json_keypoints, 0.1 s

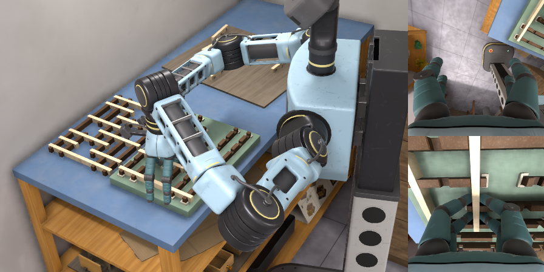R 466 -2 841, 0 1 -100, -35 -94 -1, 6, tips 19 -11 130, 19 11 131, -19 12 130, -19 -11 131. L 341 330 1086, 0 0 -100, 0 -100 0, 112, tips 19 65 131, 19 -65 131, -19 -65 131, -19 65 131. Base. Camera -12 1232 1911, 23 -77 -60, -97 -24 -6
{"right": {"points": [465.1, -2.9, 960.8, 470.2, 10.4, 840.9, 461.0, -14.4, 840.7], "thumb": [18.7, -11.2, 130.3], "index": [18.6, 11.4, 130.6], "middle": [-18.6, 11.7, 130.2], "ring": [-18.6, -10.9, 130.8]}, "left": {"points": [341.3, 330.3, 1205.8, 341.0, 264.4, 1085.9, 341.0, 396.1, 1085.8], "thumb": [18.6, 65.1, 131.1], "index": [18.6, -65.0, 131.1], "middle": [-18.6, -65.0, 131.1], "ring": [-18.6, 65.1, 131.1]}, "base": [0.0, 0.0, 0.000]}

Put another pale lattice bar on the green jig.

{"right": {"points": [464.7, -3.1, 959.3, 470.7, 12.5, 839.4, 459.7, -17.3, 839.2], "thumb": [18.7, -14.8, 130.2], "index": [18.6, 15.4, 130.6], "middle": [-18.6, 15.8, 130.2], "ring": [-18.6, -14.4, 130.8]}, "left": {"points": [341.7, 330.1, 1205.7, 341.4, 264.3, 1085.7, 341.5, 396.0, 1085.7], "index": [18.6, -65.1, 131.0], "middle": [-18.6, -65.1, 131.1], "ring": [-18.6, 65.1, 131.0]}, "base": [0.1, 0.0, 0.000]}
